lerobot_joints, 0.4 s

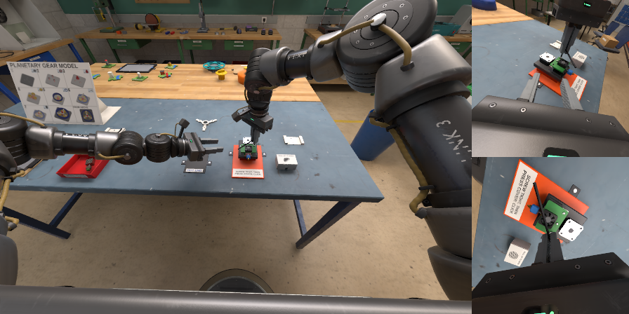R joints 116 -4 -133 70 -54 38 -145, 613 -61 100, 0 0 -100, 74 67 0, 3. L joints 93 45 -121 113 9 -6 -98, 575 85 101, 44 -83 -34, -89 -46 0, 42. Torso joints 727. Base. Head 1 48. Camera 130 2 522, 67 2 -74, 3 -100 0
{"right_j1.pos": 115.7, "right_j2.pos": -4.2, "right_j3.pos": -133.0, "right_j4.pos": 70.4, "right_j5.pos": -54.4, "right_j6.pos": 38.4, "right_j7.pos": -145.4, "right_grip.pos": 3, "left_j1.pos": 92.8, "left_j2.pos": 44.6, "left_j3.pos": -121.3, "left_j4.pos": 112.7, "left_j5.pos": 8.8, "left_j6.pos": -5.8, "left_j7.pos": -97.6, "left_grip.pos": 38, "t1.pos": 726.9, "forward.pos": 0.0, "left.pos": 0.0, "turn_left.pos": 0.0, "pan.pos": 1.5, "tilt.pos": 47.5}

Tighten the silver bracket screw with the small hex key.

{"right_j1.pos": 116.2, "right_j2.pos": -4.8, "right_j3.pos": -135.7, "right_j4.pos": 71.2, "right_j5.pos": -50.8, "right_j6.pos": 39.2, "right_j7.pos": -155.5, "right_grip.pos": 0, "left_j1.pos": 92.8, "left_j2.pos": 44.5, "left_j3.pos": -121.3, "left_j4.pos": 112.5, "left_j5.pos": 8.8, "left_j6.pos": -5.6, "left_j7.pos": -97.5, "left_grip.pos": 38, "t1.pos": 726.9, "forward.pos": 0.0, "left.pos": 0.0, "turn_left.pos": 0.0, "pan.pos": 1.5, "tilt.pos": 47.5}
